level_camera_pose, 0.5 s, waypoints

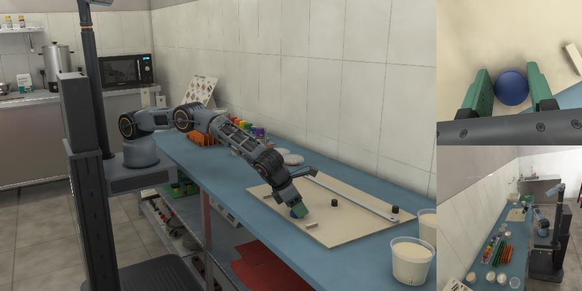R 235 558 1085, 52 85 3, 6 -1 -100, 43. Base. Camera 1390, -1 30 95, 100 4 0
R559639521552585503506499400043 B500500500

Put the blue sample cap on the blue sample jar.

R558632531552585505512499401033
